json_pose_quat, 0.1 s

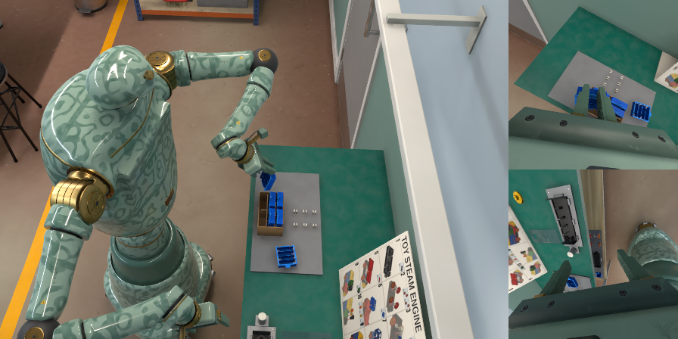R 405 -341 961, 27 21 -94, -88 -34 -33, 85. L 424 177 1005, 56 34 -76, 51 -86 -1, 15. Base. Camera 641 -751 2234, -17 59 -79, 96 29 1
{"right": {"position": [0.405, -0.341, 0.961], "rotation": [0.168, -0.816, 0.551, -0.054], "gripper": 0.085}, "left": {"position": [0.424, 0.177, 1.005], "rotation": [0.096, -0.904, -0.248, -0.334], "gripper": 0.015}, "base": [0.000, 0.000, 0.000]}

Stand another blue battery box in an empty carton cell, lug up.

{"right": {"rotation": [0.168, -0.816, 0.550, -0.054]}, "left": {"position": [0.409, 0.148, 0.994], "rotation": [0.078, -0.887, -0.140, -0.434], "gripper": 0.010}}
